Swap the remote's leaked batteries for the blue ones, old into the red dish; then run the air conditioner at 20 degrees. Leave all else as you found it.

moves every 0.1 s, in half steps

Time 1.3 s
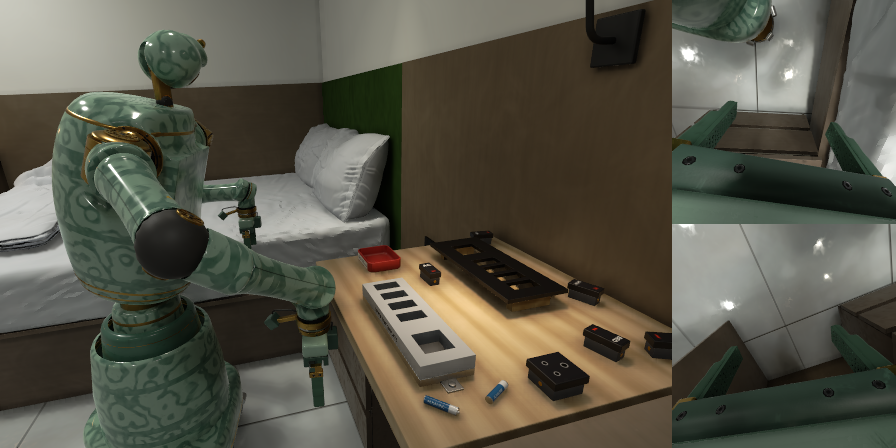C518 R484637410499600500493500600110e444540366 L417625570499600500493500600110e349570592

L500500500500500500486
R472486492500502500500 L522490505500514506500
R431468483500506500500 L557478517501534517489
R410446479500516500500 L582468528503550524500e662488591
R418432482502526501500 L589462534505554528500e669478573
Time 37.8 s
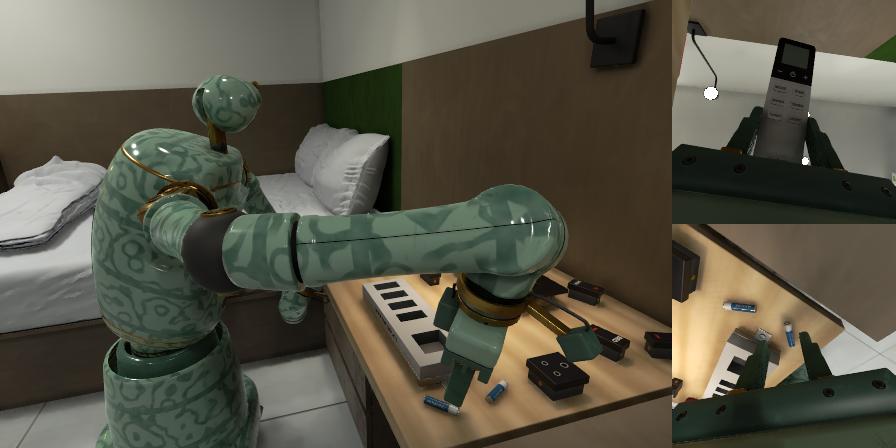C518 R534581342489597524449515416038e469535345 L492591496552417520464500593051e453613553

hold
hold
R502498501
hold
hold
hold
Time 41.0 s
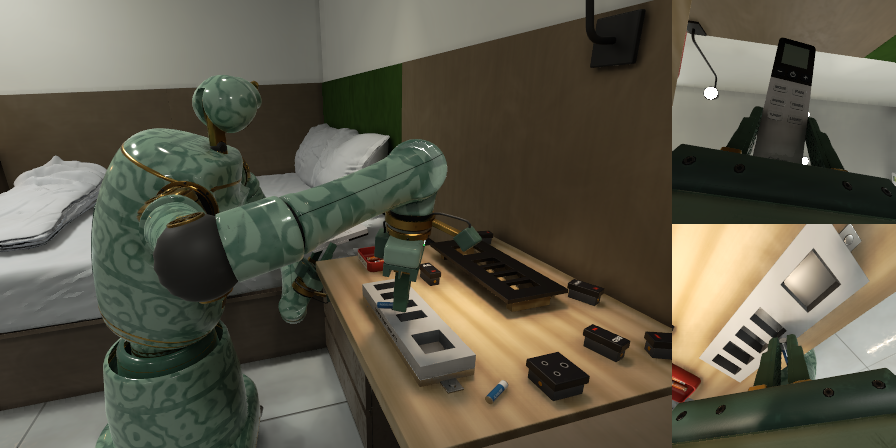C518 R522577382493599512468509406009e463535342 L492591496552417520464500593051e453613553

R468504615494482495500
R468502615494482495500
R469502616495480496500
R469502616497480495500
R469504616495482493500e563482556
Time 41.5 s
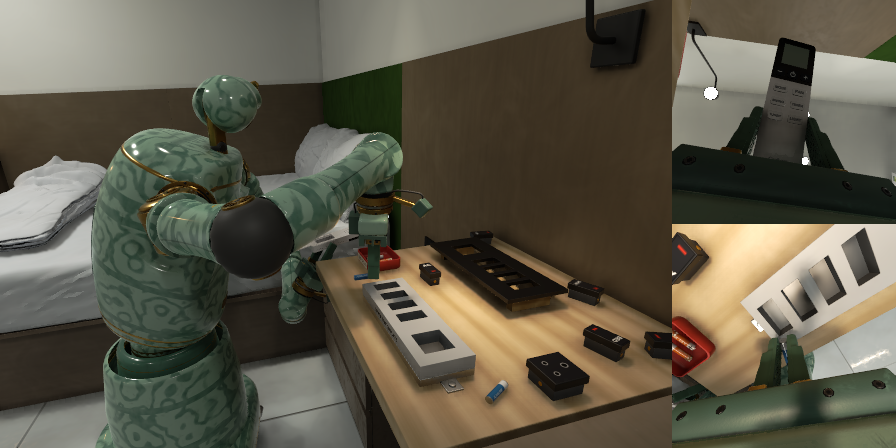C518 R513578414497600504487504401009e475533350 L492591496552417520464500593051e453613553

R468504617495482493500
R468502617495480493500
R468502617495480493500
R468502617495482493500
R468502617497480492500
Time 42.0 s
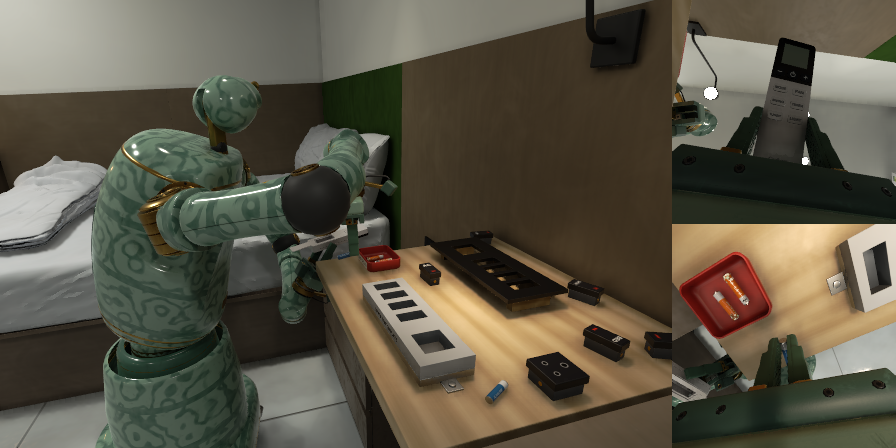C518 R506579441503600498502498400009e492529371 L492591496552417520464500593051e453613553

R468502617498480493500
R468502617498480493500
R470504619497482492500
R470502619497482492500
R469502616497482492500
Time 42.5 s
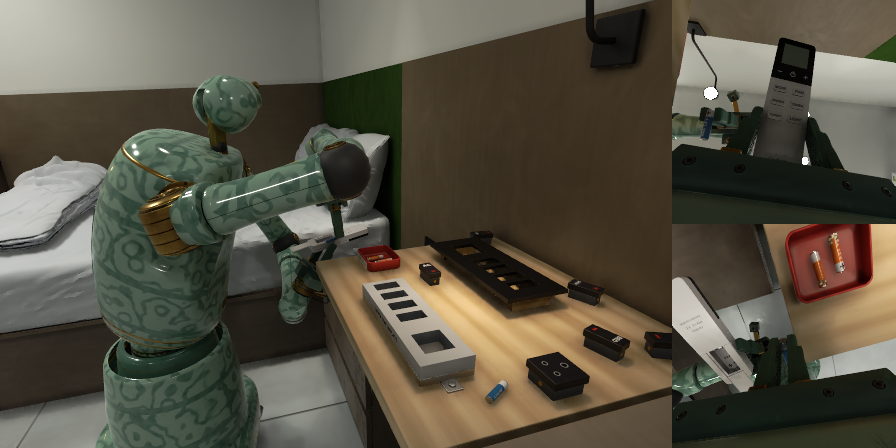C518 R498579474512599495520493402009e502525402 L492591496552417520464500593051e453613553

R470504612498480493500
R473514603498482493500
R476522587498486493500
R483516554498492496500
R493506520
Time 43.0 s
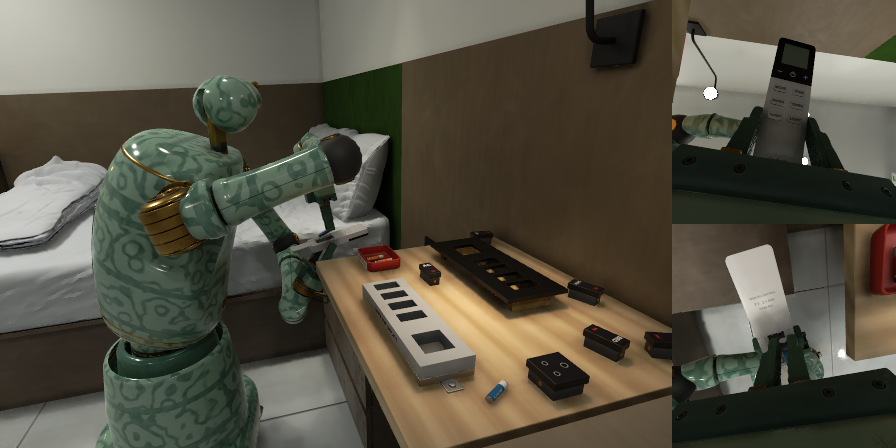C518 R493583495517598493531488406009e500524427 L492591496552417520464500593051e453613553

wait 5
R497500500
hold
hold
hold
R500508500
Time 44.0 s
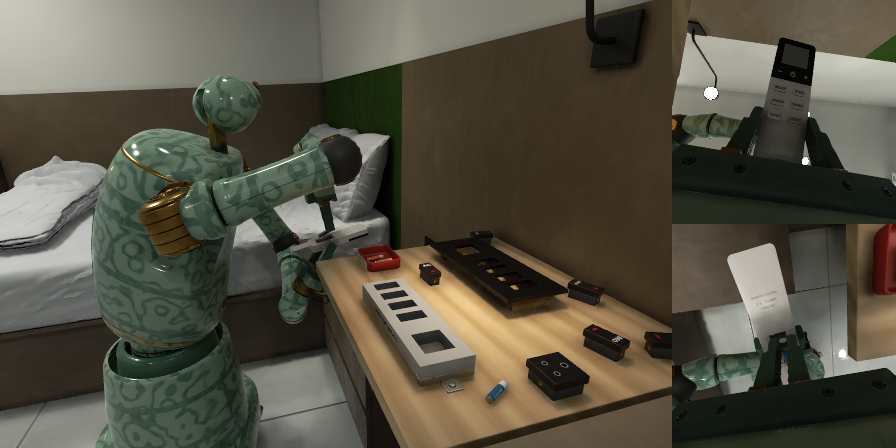C518 R493583495517598494531489406009e500524428 L492591496552417520464500593051e453613553

R501518498501498498500
R501522498
R498520499
R493516499
R488514495
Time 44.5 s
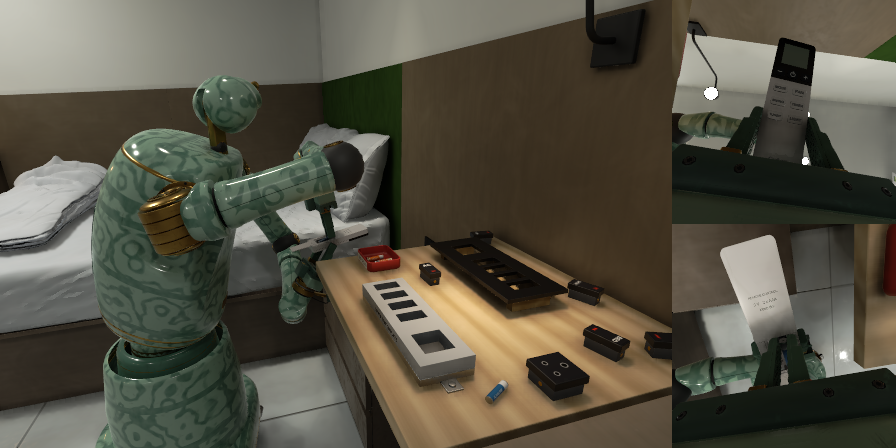C518 R493588494518598495532489406009e501528427 L492591496552417520464500593051e453613553

R490512497
R496512499
hold
R498506499
hold
hold
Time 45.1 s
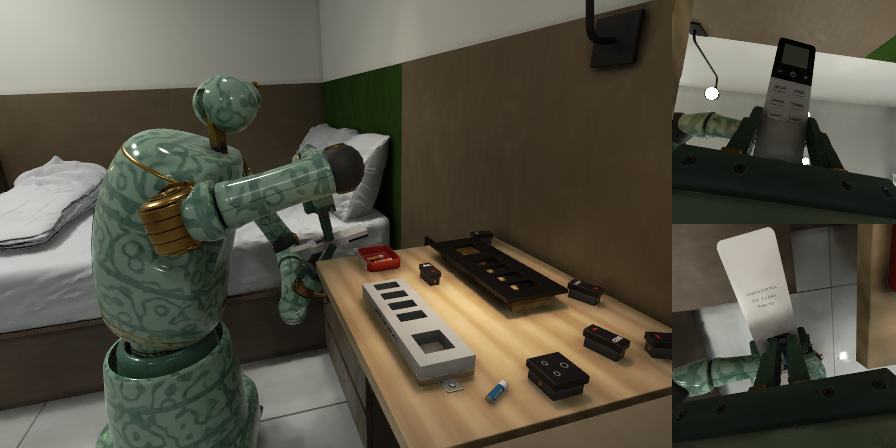C518 R492590494518598495532489406009e501528428 L491591496552417519464500593051e452613553

R497506500500500500511
hold
R498506496
hold
R498500499
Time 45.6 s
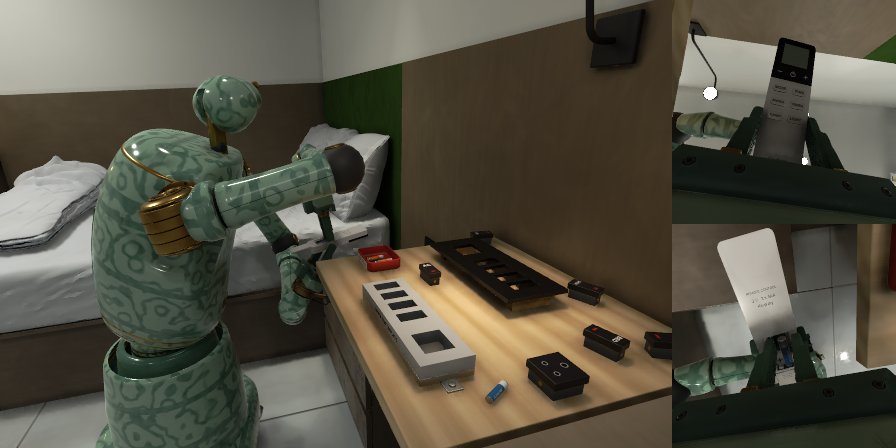C518 R492589494518598495532490406020e501528427 L491592496552417520464501593051e452614552

R497486500503500503500
R495480503510498503500
R494484508519496506500
R491490511526494509500
R489494509529492512500
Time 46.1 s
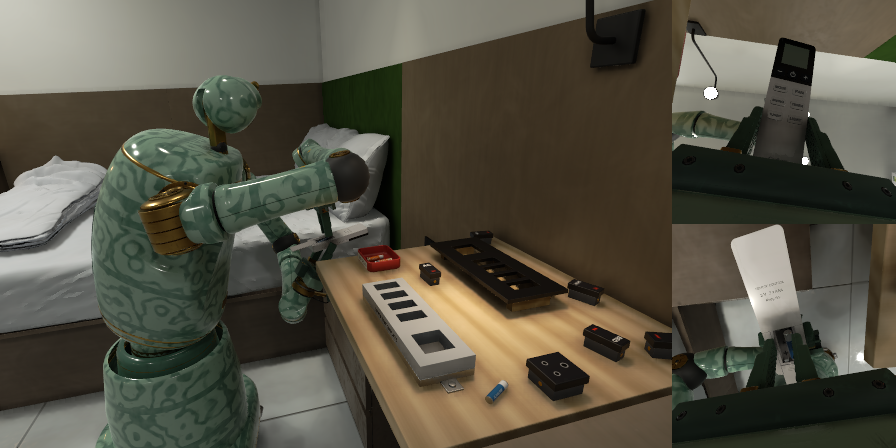C518 R490586496512599511535506407020e503531421 L492591496552417520464500593051e453613553

R487494510531492513500
R487494510532492512500
R491500508526494509500
R496510505
R497516503
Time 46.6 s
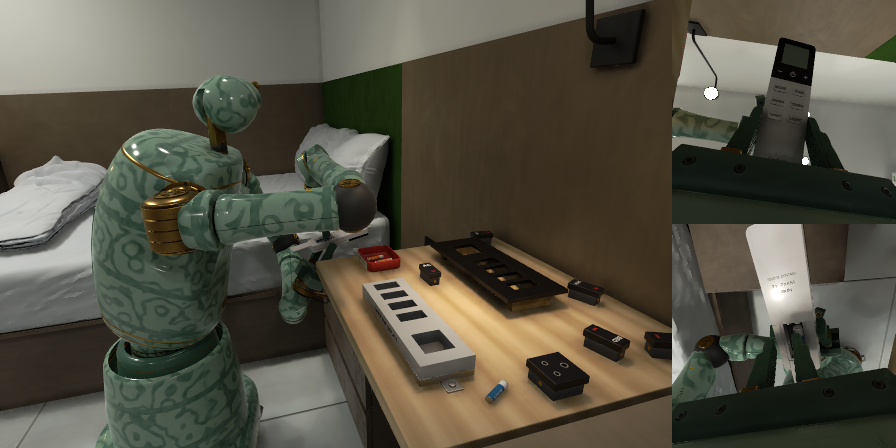C518 R488587498503595531539527412020e505542411 L492591496552417520464500593051e453613553

R494512500
R490506497
R488502495
R494504498
R502508501
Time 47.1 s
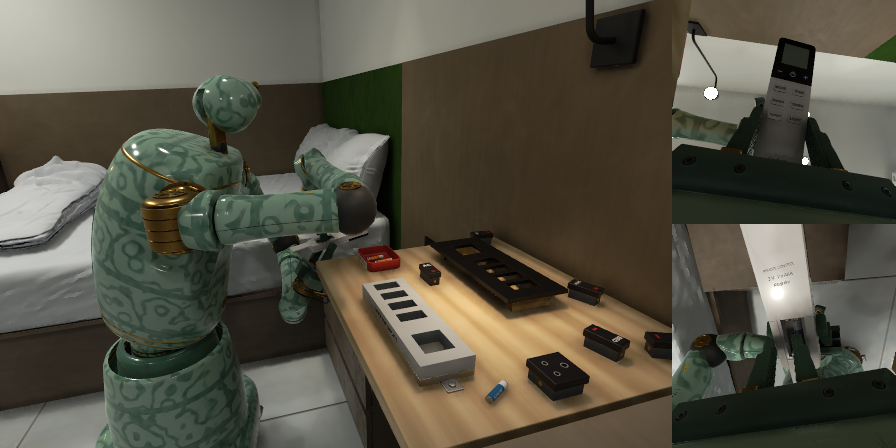C518 R486589497503595531539527412020e505544411 L492591496552417520464500593051e453613553

R504510501
hold
hold
hold
R500476500
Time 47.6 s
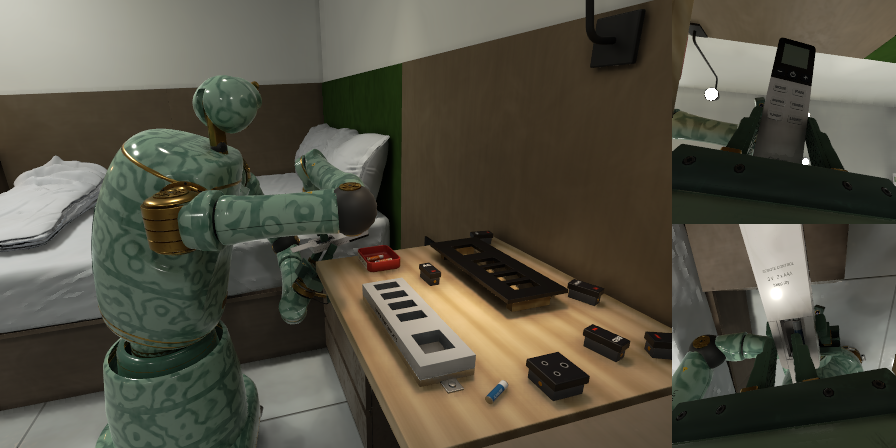C518 R487589497503595530538527412020e505544411 L492591496552417520464500593051e452613553

R504450493501504498505
R518450460501522498500
R535472425500540500510
R546488406497552500500
R550496398497558500506
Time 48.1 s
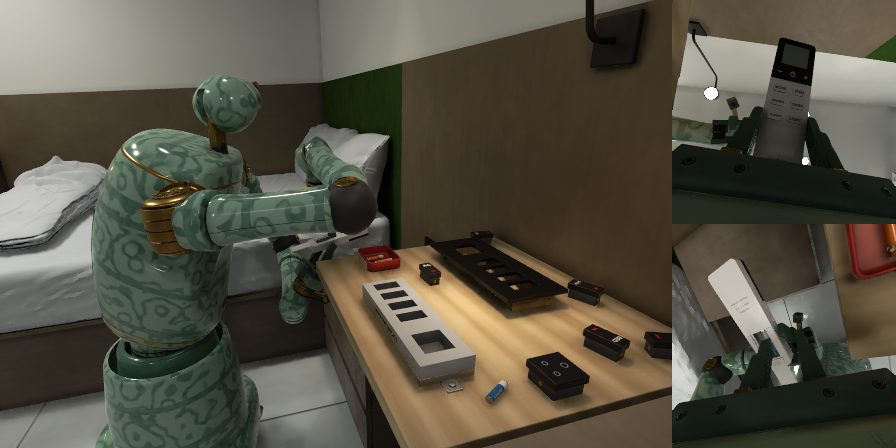C518 R493581484511595529516527405030e504539399 L492591496552417520464500593051e453613553

R553500395496560499500
R554502391496560499500
R554500391496562499500
R552500389497562500500
R551500391497560500500
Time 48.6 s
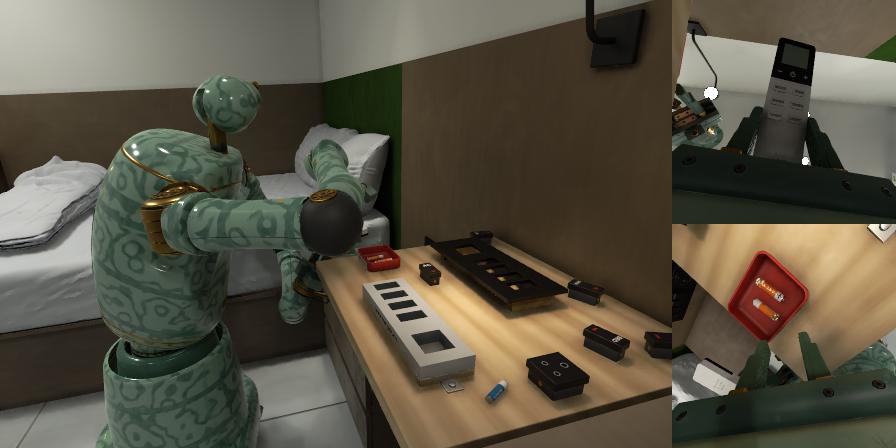C518 R507581456524596516463525410036e497538375 L492591496552417520464500593051e453613553

R550500390496560502500
R550498390494562500500
R551500388494562500500
R551500388496562502500
R548500388497562500500
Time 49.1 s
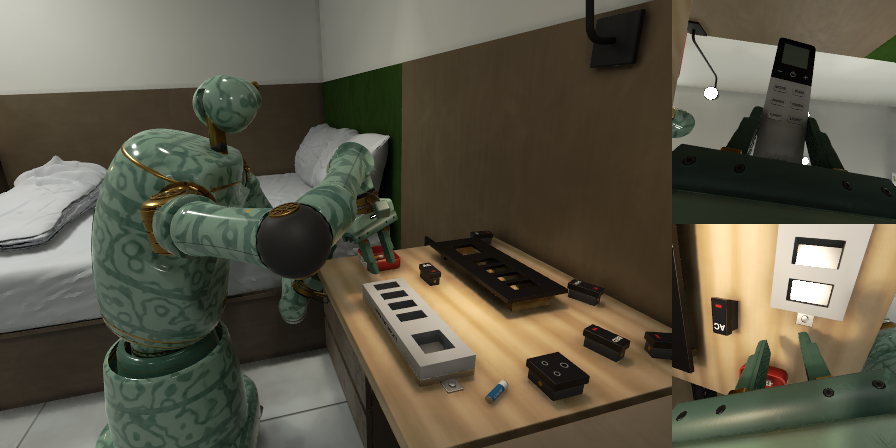C518 R522581425527596498418521447036e486538359 L492591496552417520464500593051e453613553

R547500390497562500500
R548500388497562503500
R547500390497560503500
R547500390496560502500
R547498390496562502500
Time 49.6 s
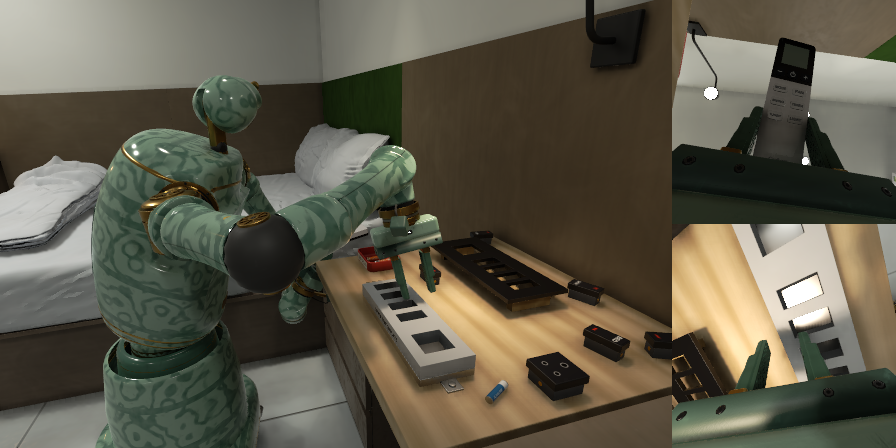C518 R534582396519597483402519497036e478539351 L492591496552417520464500593051e453613553

R545498391497562503500
R545500391497562503500
R545500391499562502500
R544500393499560502500
R543500395499560502500
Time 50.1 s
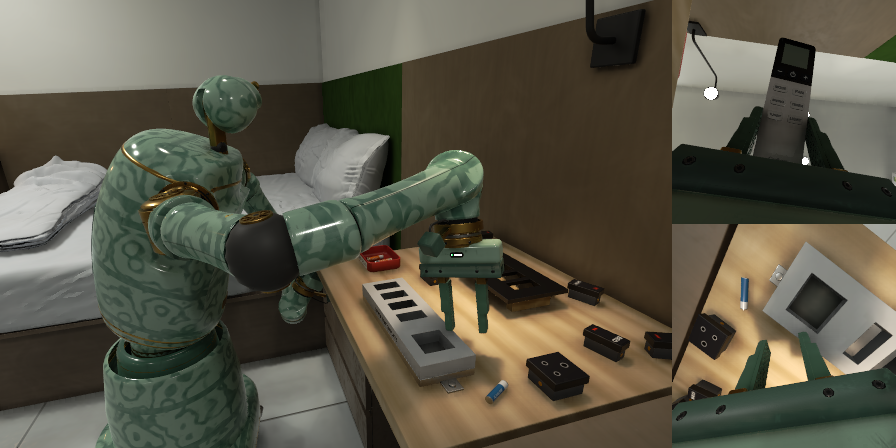C518 R545582371506597476412516545036e478538351 L492591496552417520464500593051e453613553

R542504399497558503500
R538508409499552504500e534486537
R524506444499532502500e522486527
R510498479
R501496496497502497500
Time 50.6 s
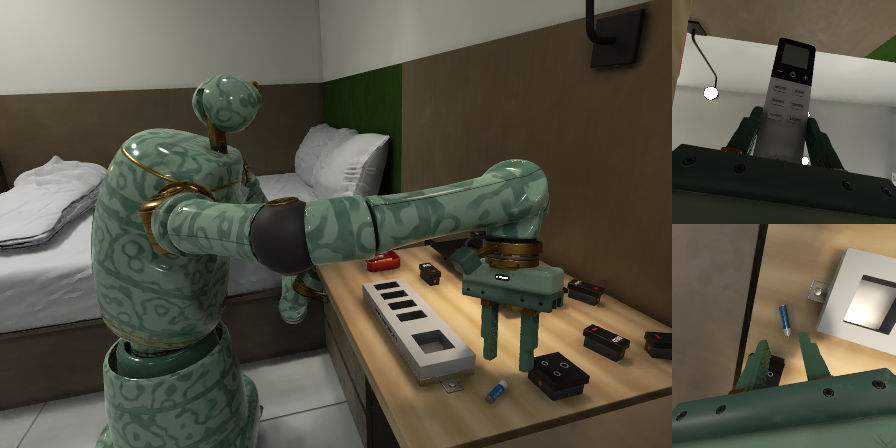C518 R553583353495597476433515573036e484536358 L492591496552417520464500593051e453613553

hold
R500500500500500500500
R499498502
hold
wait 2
R495516496498502499486
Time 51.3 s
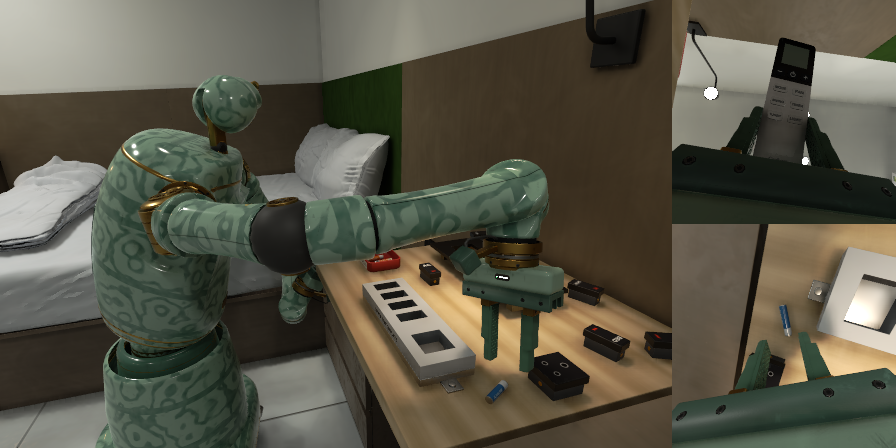C518 R553583353495597475433515573036e484536358 L492591496552417520464500593051e453613553

R492532494498504499500
R492538494498504499500
R497532497500502500500
R498522499
R497512500
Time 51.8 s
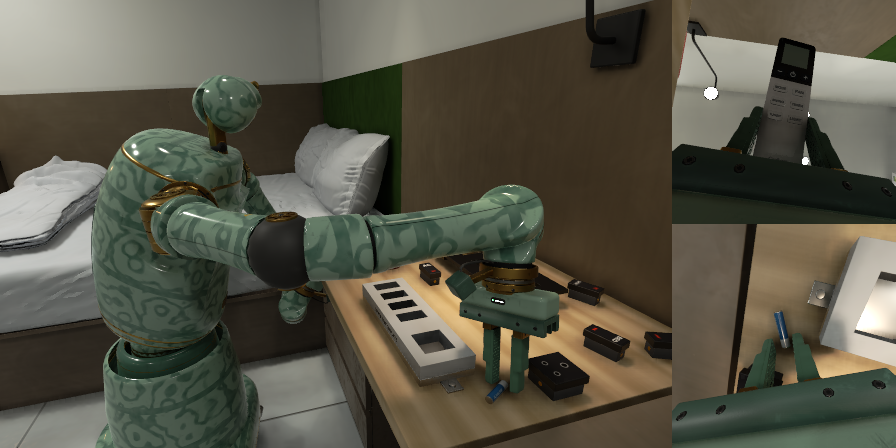C518 R552591352494597475435516574022e483540356 L492591496552417520464500593051e453613553

R497508500500500500478
hold
hold
hold
hold
hold
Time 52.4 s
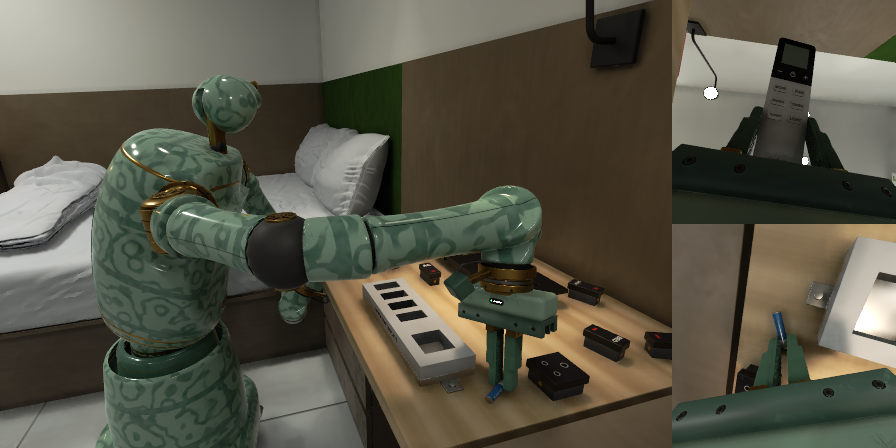C518 R552591352494597475435516574009e483541356 L491591496552417520464500593051e453613553

R501478498
R500450500
R496428505500498500500
R491430513500492500500
R479452543500476500500
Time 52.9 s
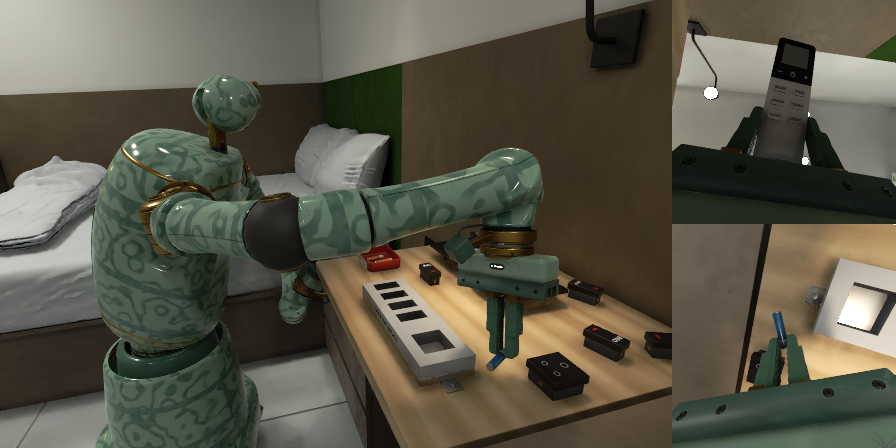C518 R552579353495597475433516573009e483534357 L492591496552417520464500593051e453613553

R465476572500458500500
R454490594500446500500
R451498603503442500500
R450502607503440500500
R449504609502438501500
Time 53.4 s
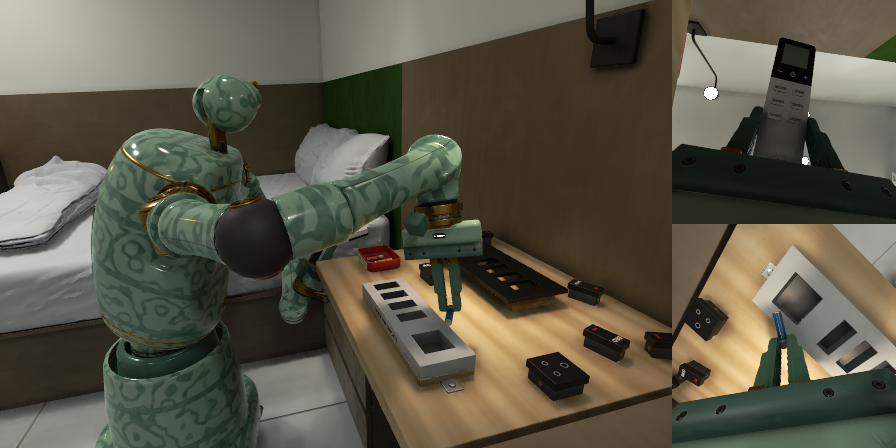C518 R539577379510597476406517530009e476534351 L492591496552417520464500593051e453613553

R448504611502438501500
R448504611503438503500
R448504611503438503500
R448504611502438501500
R448504611502438501500
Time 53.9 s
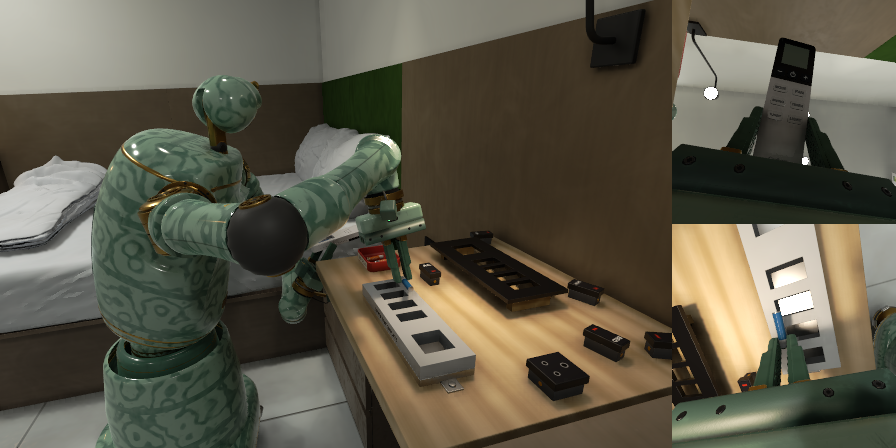C518 R526578408520597485404516475009e479534353 L492591496552417520464500593051e453613553

R446502612503438503500
R446502612503438503500
R446504612502438501500e541492548
R444504612502438501500
R442502614503438503500
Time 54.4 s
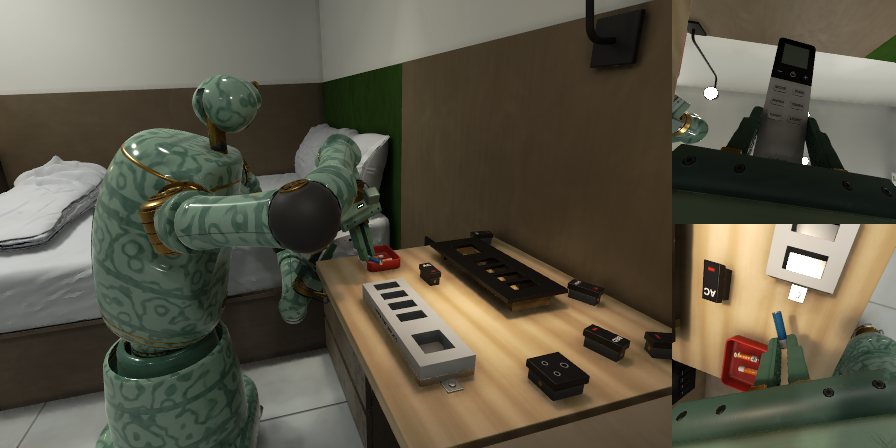C518 R512579436523597498432515428009e489532364 L492591496552417520464500593051e453613553

R444504612503438503500
R444504612503438503500
R442504614502438501500
R444502612502438501500
R442502611502438501500
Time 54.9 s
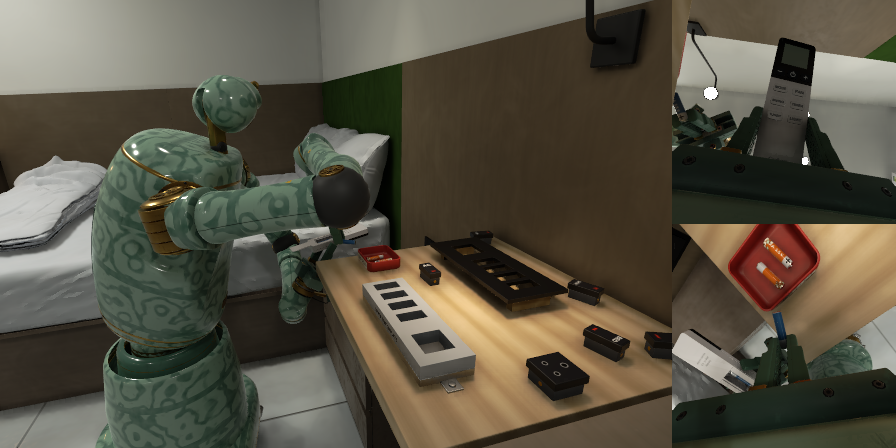C518 R499580462520598509475514404009e500532386 L492591496552417520464500593051e453613553

R442502611503438503500
R442504608503440503500
R445506601502442501500
R452518590502450501500
R460530574502460501500
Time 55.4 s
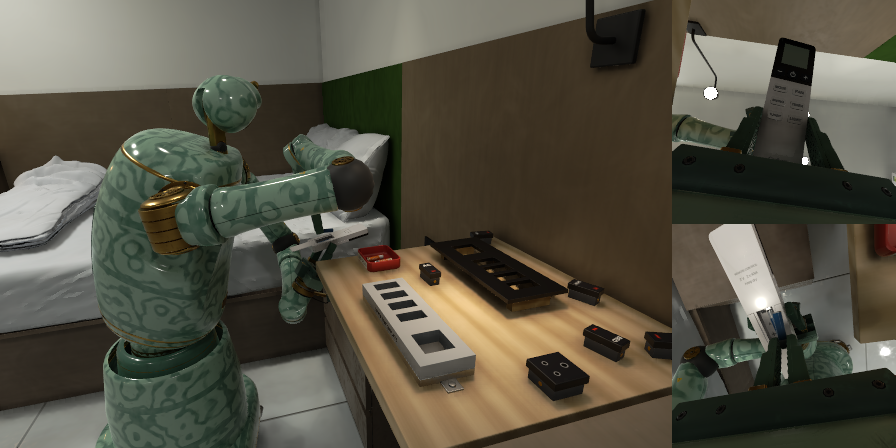C518 R484583490511598518528514405009e504533411 L492591496552417520464500593051e453613553

R476524543502476501500
R489508517502490501500
hold
hold
R502508501
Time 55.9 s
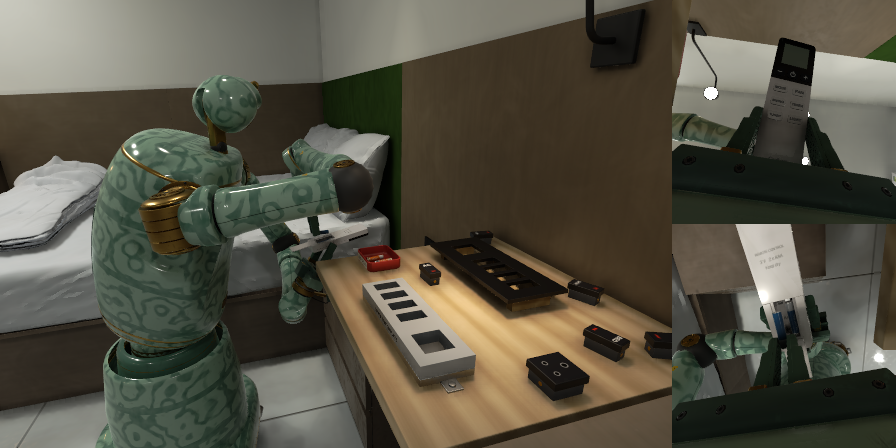C518 R482585494509598519535515408009e504535416 L492591496552417520464500593051e453613553

R504518501
R506522502
R506520502
R509514505
R513508506
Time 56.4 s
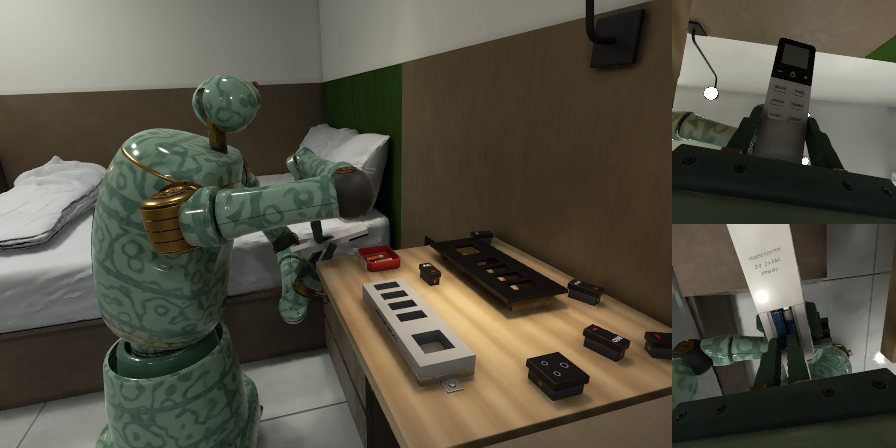C518 R484590495508598519535515408009e505538416 L492591496552417520464500593051e452613553

R512508505
R506510502
R503510503
hold
hold
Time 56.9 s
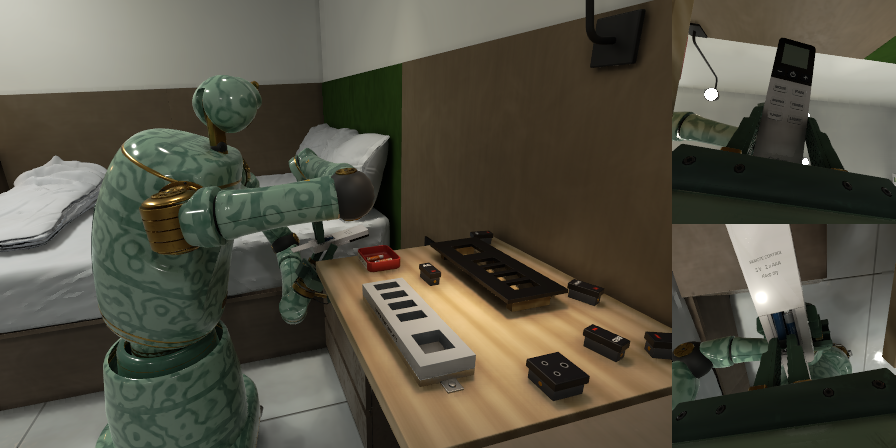C518 R485591495508598519535515408009e505538416 L492592496552417520464500593051e452613553

R503506503501500498511
hold
hold
hold
R503504500
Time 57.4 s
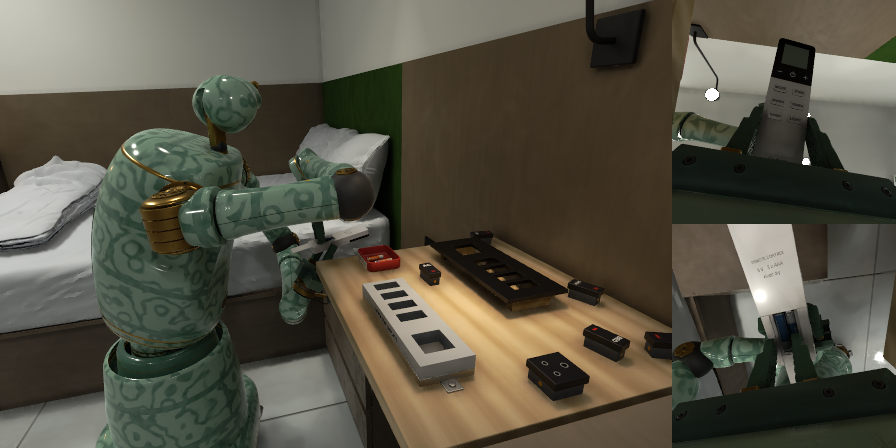C518 R485591495508598519535515408019e505539417 L492592496552417519464499593051e452613553

R500492497497502497500
R498480493493502496500
R501480490485502493500
R506484487477502490500
R506490490471502488500
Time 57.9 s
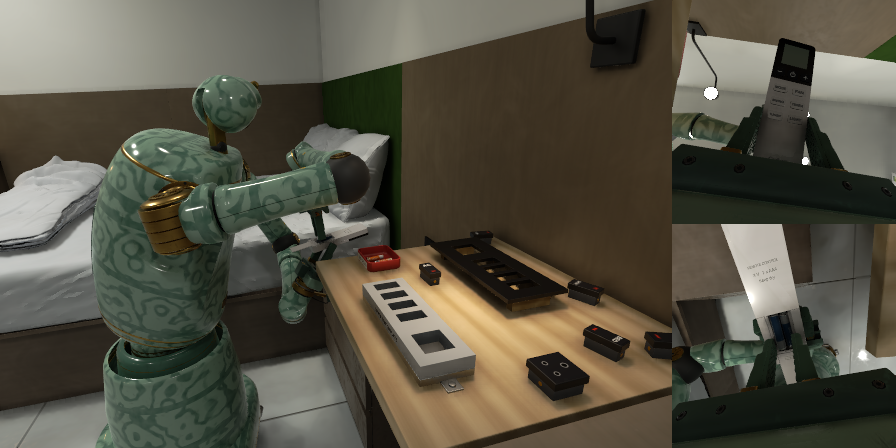C518 R486588493513599506534501406020e503532421 L492591496552417520464500593051e453613553

R508492488469502487500
R509492487466502487500
R508494488468502488500
R505504494481502492500
R503514500
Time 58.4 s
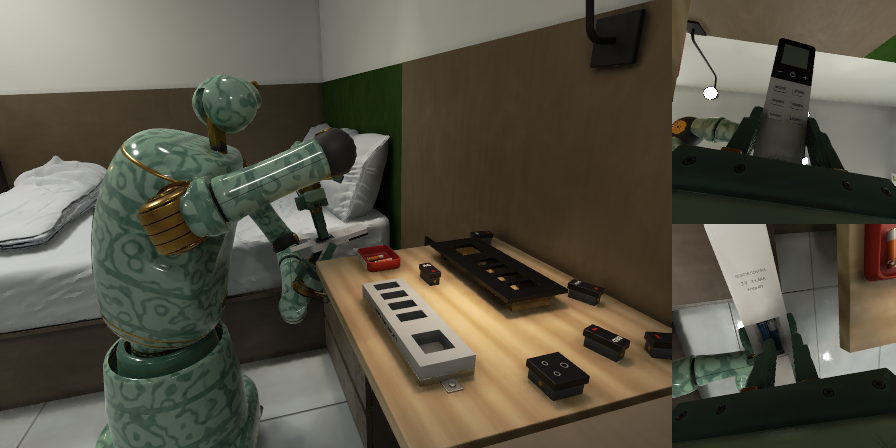C518 R488587491522596483531476408020e498522432 L492591496552417520464500593051e453613553

R504514501
R507506504500500500500
R509500505
R509500502
R504506501
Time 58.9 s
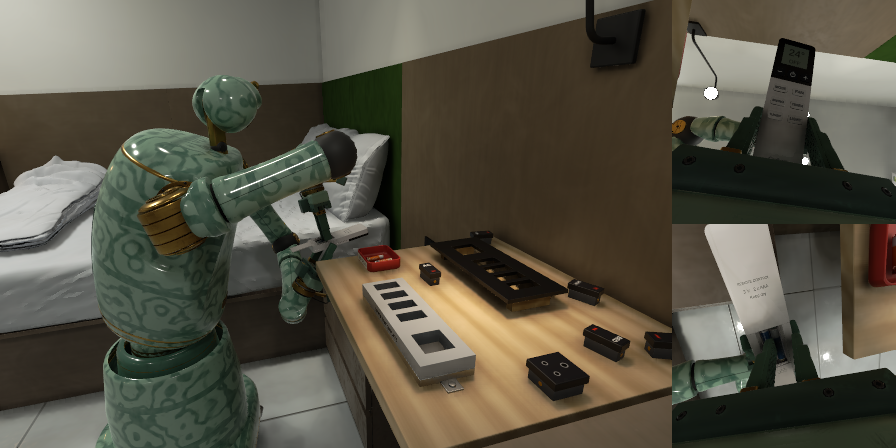C518 R490589492522596483531476408020e498523433 L492591496552417520464500593051e452613553

R498512499
hold
hold
hold
R491490498500500500500
R483478496504498501490
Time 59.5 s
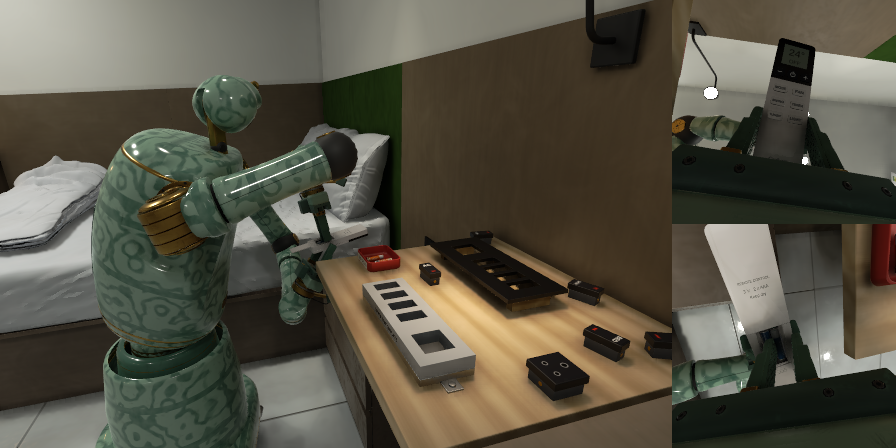C518 R489589492522596483532477408020e498523433 L491591496551417520464500593051e452613553

R465486494515498505500
R450504494525496511491
R443514493529496512500
R446516493528496511500
R466518497518496507500
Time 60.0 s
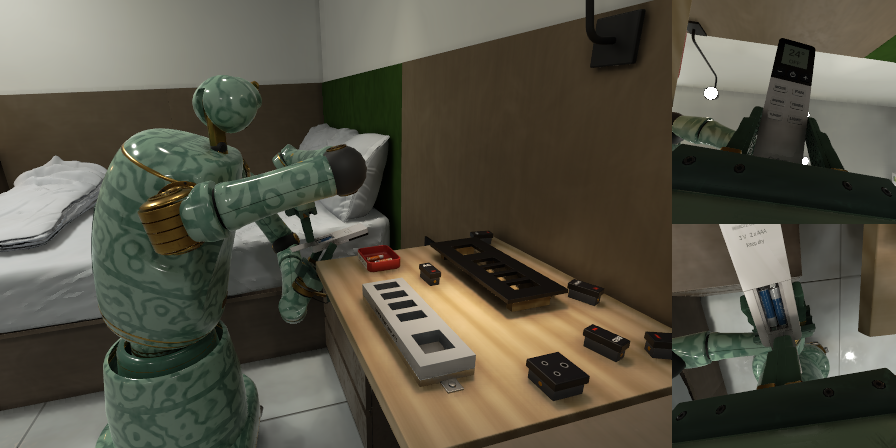C518 R477590490515599504535498407000e502530424 L492591496552417520464500593051e453613553

R492518501507498504500
R519510508
R540500515
R551496517
R551496517
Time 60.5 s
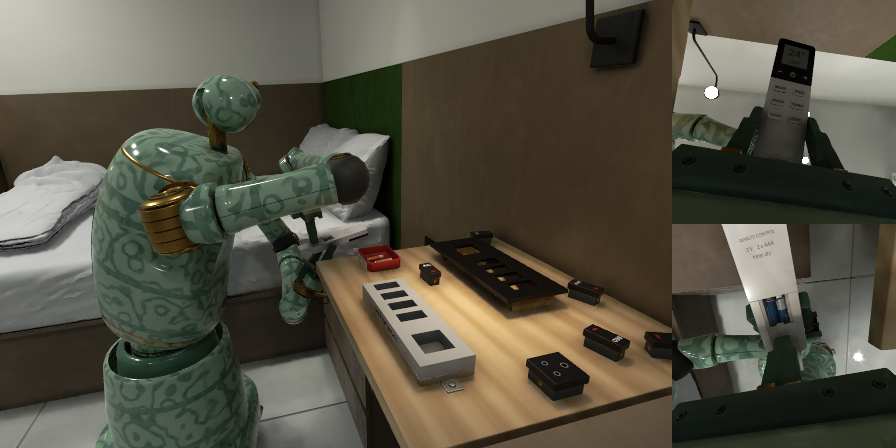C518 R483591493513599507536502407000e503532422 L492591496551416519465500593051e452613553

R538500514
R523504510
R516506506
R515508505
hold
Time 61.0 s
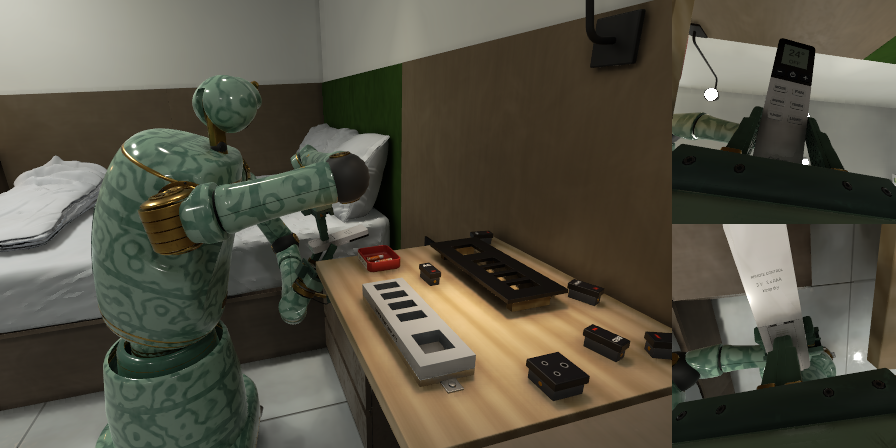C518 R488590495512599507536502407000e503532422 L492592496552417520464500593051e452613553

R507508501
hold
hold
R504486498500500497500
R504464495501500493500 L497488500503498497500
R515442489503496490500 L511484509512486502500
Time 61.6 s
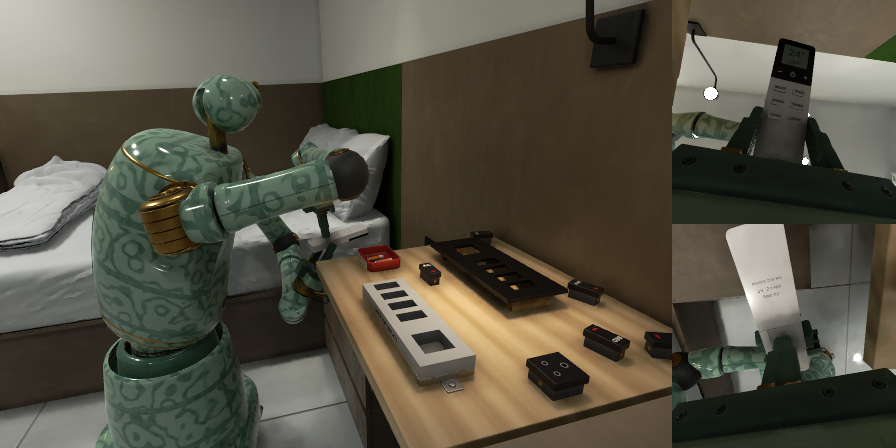C518 R490587495514599507537502407000e503529421 L492590496552417520464500593051e453613553

R529428485507490485500 L524476518522474505500
R541422483509488484500 L533468520528466508500
R545420481510486482500 L534466521529462509500
R545420481510486482500 L538462527532458512500
R544420482510486482500 L541458529535454514500
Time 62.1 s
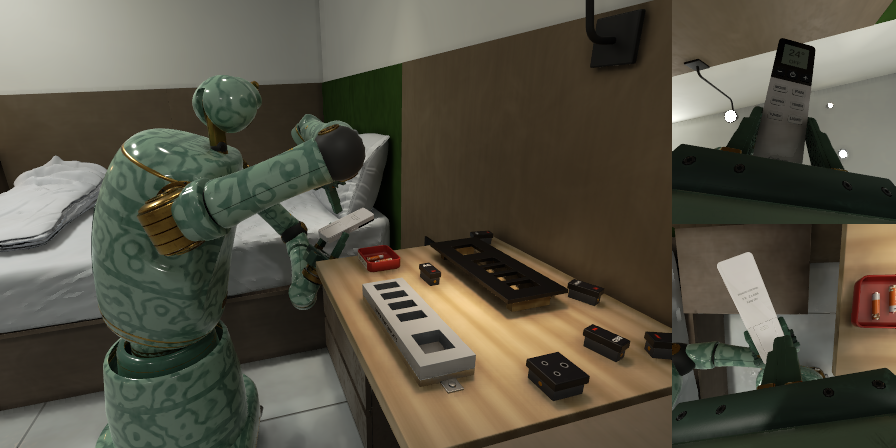C518 R500567490527595517547503412000e500518410 L500583501553416515439475575051e460605561

R543420487511486481500 L542456531535450517500
R542424491510486479500 L543458529531450519500e532456527
R540428503511484478500 L543456529530448520500e530456523
R538436514512484476500 L542456528529448522500e526462519
R530448520513484479500 L542456528526448522500e522466514
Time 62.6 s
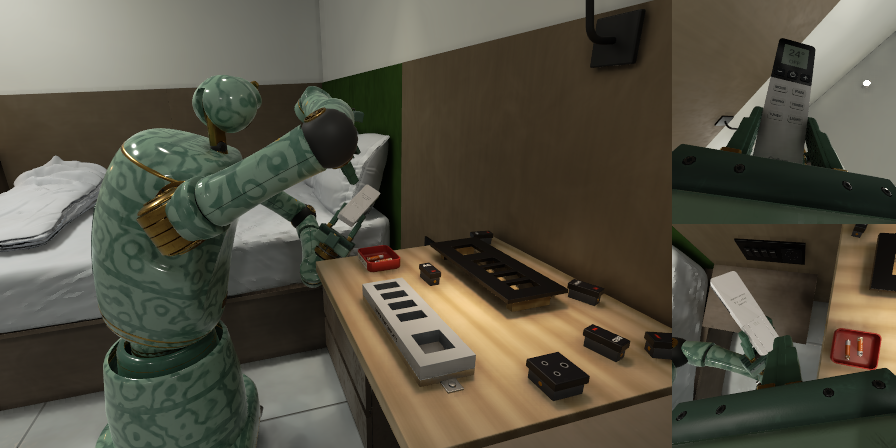C518 R510550489539587530558502419000e497512401 L511573508559421516422448534051e468593568

R525458524510486482500 L540458527523448522500e522470508
R519466527510488482500 L540456527522448524500
R515470531510488482500 L540456527520446525500
R514472536510486482500 L540456527518446526500
R513474540510486482500 L540458527516446524500
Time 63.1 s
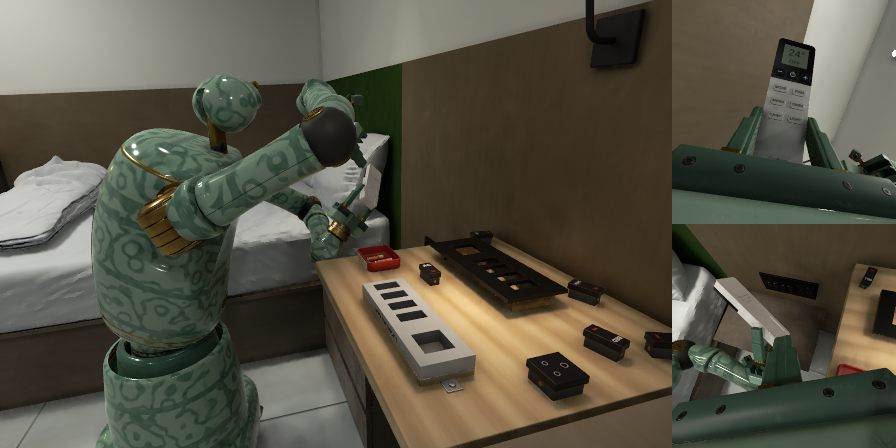C518 R517539497548575544569499428000e497511402 L523561516564431534434428480051e474587568

R514476546511486481500 L540458527513444524500
R511478549511486481500 L540458527510444525500
R511478549511486481500 L542456525508444525500
R510478550513486479500 L542456525506444524500e523502451
R511478549513486479500 L540458524503444524500e521506442
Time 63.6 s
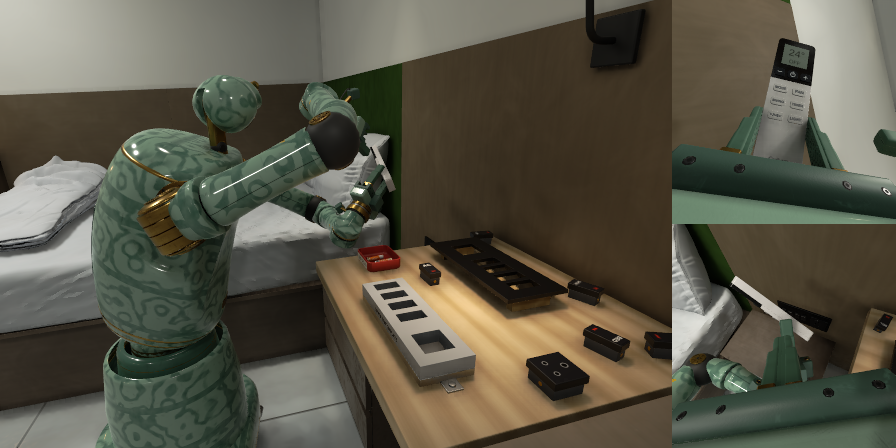C518 R520534510554561558577492437000e498514408 L535550523554441559471420447051e480586559

R511480549511486481500 L539460522502444523500e523502436
R512484547510488482500 L536462523502446520500e525494437
R512488544509488487500 L533466520499452517500e525486440
R515494544508490488500 L530468518498456514500e524480441
R518500544506492490500 L525470514498462512500e521478444
